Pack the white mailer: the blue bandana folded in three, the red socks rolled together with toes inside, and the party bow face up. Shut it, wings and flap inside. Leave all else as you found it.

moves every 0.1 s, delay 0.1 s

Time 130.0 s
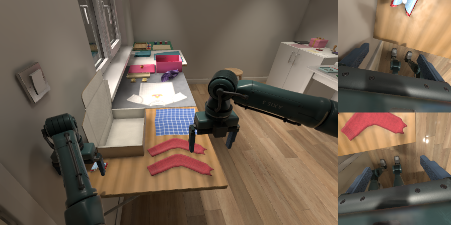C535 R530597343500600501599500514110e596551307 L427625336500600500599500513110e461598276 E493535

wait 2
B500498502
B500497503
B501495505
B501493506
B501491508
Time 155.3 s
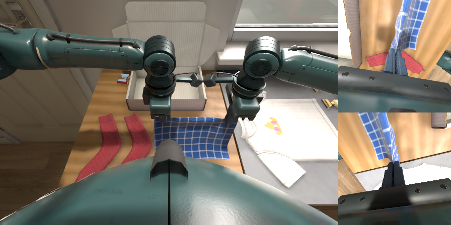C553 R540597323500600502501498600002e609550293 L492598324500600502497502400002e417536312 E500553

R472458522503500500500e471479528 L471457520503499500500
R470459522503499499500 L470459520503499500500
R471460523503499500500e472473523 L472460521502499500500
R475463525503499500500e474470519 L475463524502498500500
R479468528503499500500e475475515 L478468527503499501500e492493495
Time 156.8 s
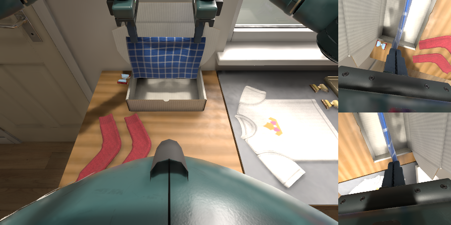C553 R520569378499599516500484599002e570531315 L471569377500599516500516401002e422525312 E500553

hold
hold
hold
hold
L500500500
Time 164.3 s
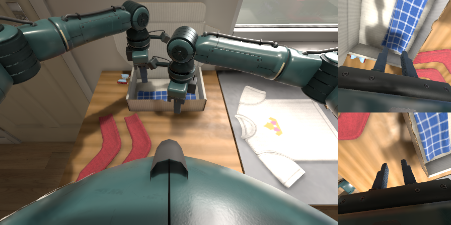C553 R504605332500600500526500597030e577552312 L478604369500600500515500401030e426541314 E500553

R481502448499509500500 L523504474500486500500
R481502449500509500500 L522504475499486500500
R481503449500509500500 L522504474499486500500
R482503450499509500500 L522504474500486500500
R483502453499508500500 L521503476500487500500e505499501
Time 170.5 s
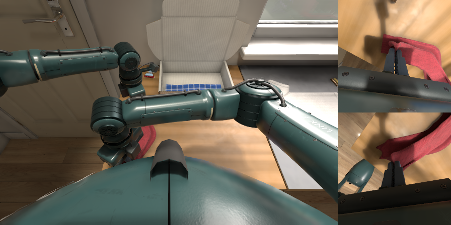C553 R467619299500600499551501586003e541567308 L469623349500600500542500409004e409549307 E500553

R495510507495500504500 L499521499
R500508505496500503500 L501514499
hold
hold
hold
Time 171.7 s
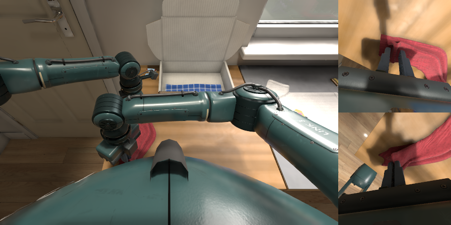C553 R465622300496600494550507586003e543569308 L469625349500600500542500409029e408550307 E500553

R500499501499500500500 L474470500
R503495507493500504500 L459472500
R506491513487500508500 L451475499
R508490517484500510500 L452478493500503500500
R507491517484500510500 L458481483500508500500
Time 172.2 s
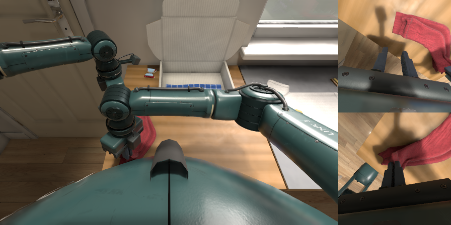C553 R467620304489598481549521584003e549570308 L451610348500600500541500409031e392542298 E500553

R507496517484500510500 L470486467500515500500
R508500518484500509500 L482491453499520501500e470492469
R509504518485500509500 L489494445499524501500e473493468
R508506518486500508500 L492496445500524500500e477496468
R508510517489501507500 L496498464500516500500e485497479
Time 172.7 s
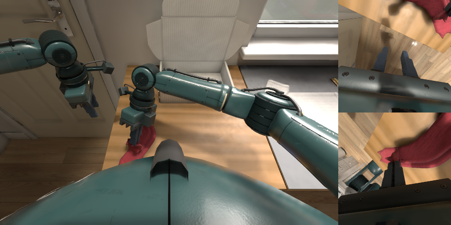C553 R471619314473585454543553573003e554574306 L438604327500600500509500400031e376538281 E500553

R507513515491500505500 L499500487
R507516515493500504500 L501501499
R505514514494500504500
R504510509
R501504503
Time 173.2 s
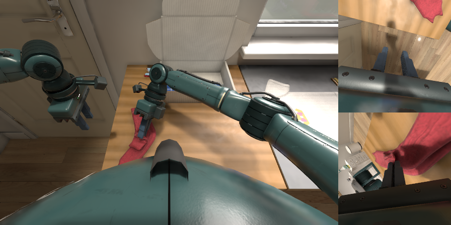C553 R475625322466574442538567564003e550576305 L438603321500600500500500400031e375537279 E500553

R500501500
hold
hold
R500500500500500500519
R501498502
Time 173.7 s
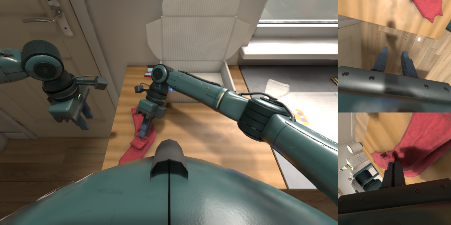C553 R475626322466574442538567564007e550576305 L438603321500600500500500400031e375537279 E500553

R503493506
R506487510 L501500498500501500500
R509482512 L507502491500505500500
R512477514e507485507 L514504484500510500500
R517472512e514484508 L518505480500513500500
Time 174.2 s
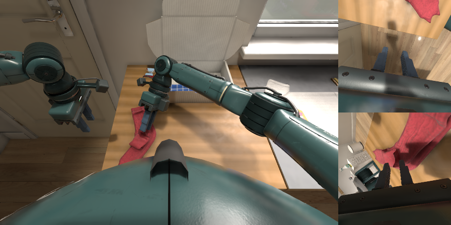C553 R478618327466574442538567564022e552572307 L440605317500600500493500400031e376538280 E500553

R522468510501500500500 L519505479500514500500
R525470505505499503500 L518506480500513500500
R527474501510498506500 L518505480500513500500
R530482497516496510500 L518505480500513500500
R531489494521495514500 L517505480499513500500
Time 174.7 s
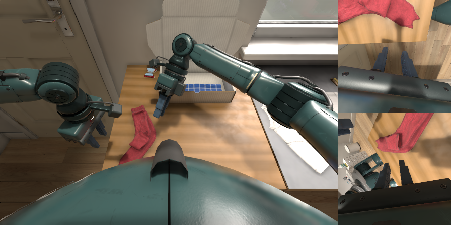C553 R492604329461579453530559575022e571568307 L450608306500600500468500405031e379540284 E500553

R532492492525494516500 L517506480499512500500
R531492492526493516500 L518507481500511500500
R531492491526493517500 L518510484500510500500
R531491491526494517500 L517513488500508500500
R531490491526494517500 L516517494
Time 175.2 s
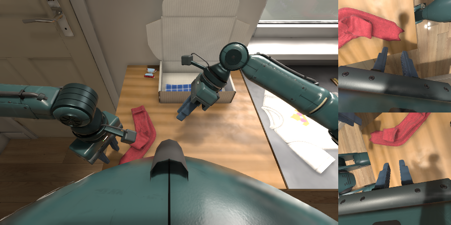C553 R509600325440579486507523597022e602572289 L460612297499600500450500413031e386544292 E500553

R529490491524494515500 L514519498
R519494494516496509500 L509513500
L503504500
hold
hold
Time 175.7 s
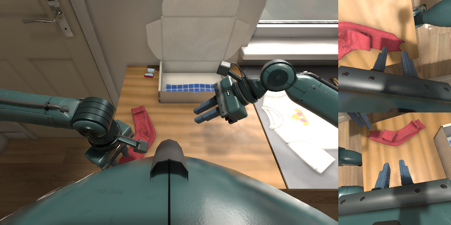C553 R517597323430571500500500600022e614571276 L464618297500600500450500414031e390548295 E500553

L499512498500501500500
L498523497
L499525497
L499522498
L500519499
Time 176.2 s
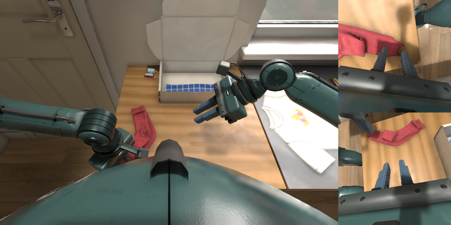C553 R517597323430571500500500600022e614571276 L463627296500600500449500414031e390553294 E500553

L500516500
L500510500
hold
hold
L500502500500500500490
L500502500500500501490
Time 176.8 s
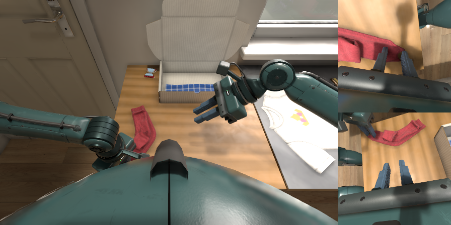C553 R517597323430571500500500600022e614571276 L463631296500600501449501414031e391555294 E500553

L499502500499499500490
L499502499499499500490
L499502499499500500490
L499502498499500500494
L499502498499500500495
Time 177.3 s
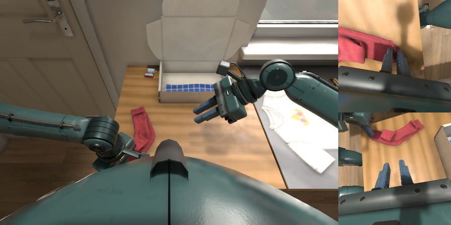C553 R517597323430571500500500600022e614571276 L463631296500600501449501414006e391555294 E500553

hold
hold
L501491501494500503500
L502479504489500506500e514484516
L505473508487500508500e519482520
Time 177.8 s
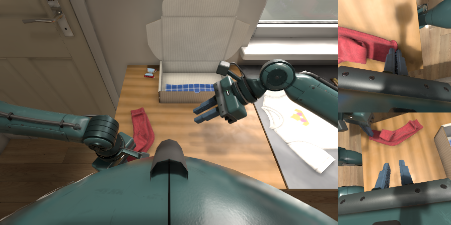C553 R517597323430571500500500600022e614571276 L464629296498600495449495414003e393552297 E500553

L506474510486500509500
L508479514484500510500
L510484517482500510500
L512490519482500510500
L512495520483500510500
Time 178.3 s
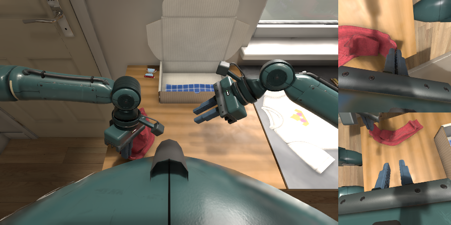C553 R517597323430571500500500600022e614571276 L467617303480592467453461420003e409548307 E500553

L513500521484500509500
L513504523486500508500
L512509522489500506500
L512513521492500505500e539507506
L511518519496500503500e536502505
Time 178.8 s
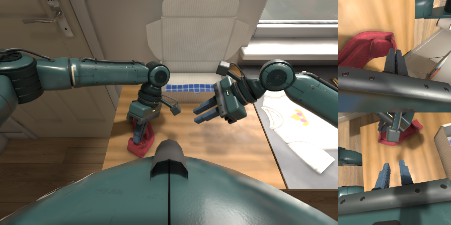C553 R517597323430571500500500600022e614571276 L474619315468577444461436434003e430553313 E500553

L509520517499500502500e530505502
L505514511
hold
hold
hold
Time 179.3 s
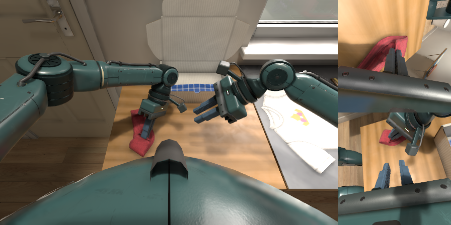C553 R517597323430571500500500600022e614571276 L478625320466574442463433436003e439555313 E500553

L501499501500500500521
L502496503
L504490507
L505485510503500498500
L503483505511500494500
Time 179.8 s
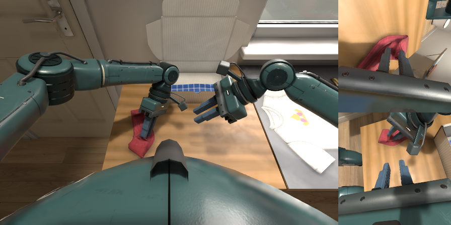C553 R517597323430571500500500600022e614571276 L479622322466575443462433436024e439553314 E500553

L498483497519500489500
L493485490524500486500e442471495
L492489487526500485500
L490495483528500483500
L488501480529500482500
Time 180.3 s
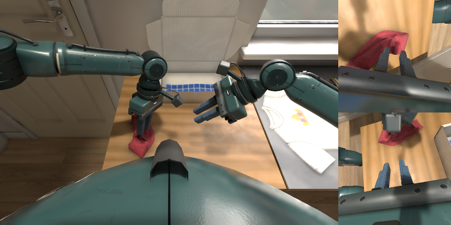C553 R517597323430571500500500600022e614571276 L476615319485596477452473417024e412541310 E500553

L487505477530500482500
L489506478528501483500e455505470
L491504480524501485500e463508471
L495502487515500491500
hold
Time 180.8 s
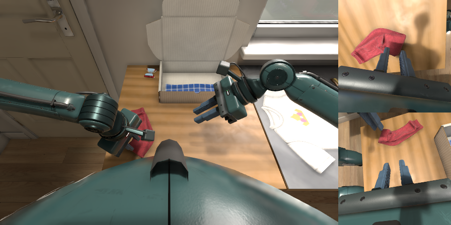C553 R517597323430571500500500600022e614571276 L470617308516595526452530418024e389543295 E500553

hold
L500500501
L499501501500501500522
L498511503500503500500
L498521506500505500500
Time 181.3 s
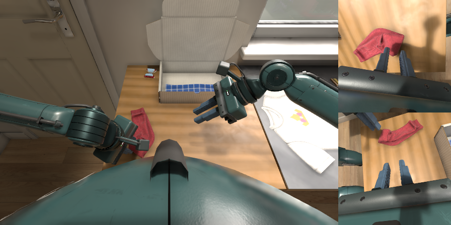C553 R517598323430571500500500600022e614571276 L470618309517594528452533419032e389544295 E500553

L499524506500504500500
L501521504
L503515505
L504509507
L503505505
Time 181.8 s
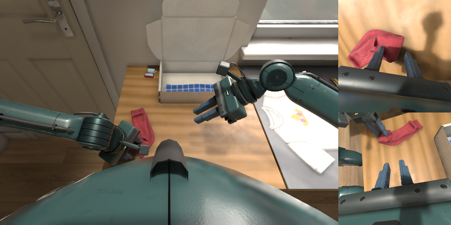C553 R517597323430571500500500600022e614571276 L471628312518595527448533421046e391549296 E500553

hold
hold
hold
L501500500500500500460
L501500500500500501460
L500500500500500500460
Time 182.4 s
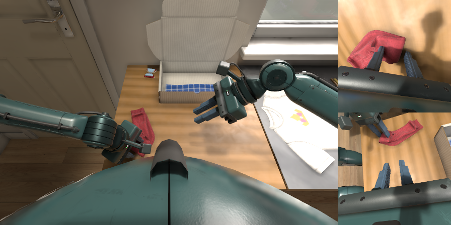C553 R517597323430571500500500600022e614571276 L471629312517595527448532421039e392549296 E500553

L499500500500500499466
L499500500
hold
hold
hold
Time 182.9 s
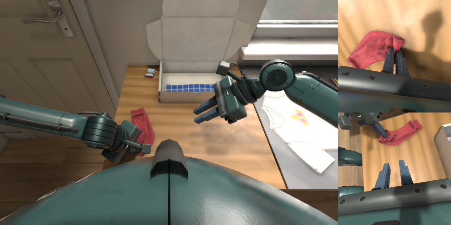C553 R517597323430571500500500600022e614571276 L471629312518595527448533421005e391549296 E500553

hold
hold
L504491502491492505500
L509482504482484509500
L512479506477480510500
L511480508477480509500
